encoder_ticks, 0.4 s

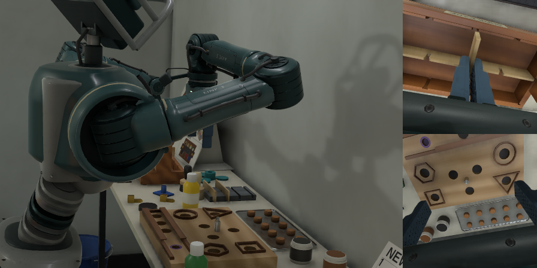R joints 108 6 -79 108 -69 96 -75, 284 50 258, 0 0 -100, 0 100 0, 110. L joints 21 103 -44 80 106 -71 -22, 303 650 86, -1 1 -100, 5 100 1, 4. Torso joints 353. Base. Camera -148 -1344 574, 29 93 -21, 96 -29 5
3274,2116,1152,3281,1263,3144,1198,110,2289,3222,1550,2963,3253,1237,1794,4,353,0,0,2048

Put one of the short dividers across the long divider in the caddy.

3274,2116,1152,3280,1263,3144,1198,110,2288,3218,1546,2961,3253,1243,1794,0,353,0,0,2048
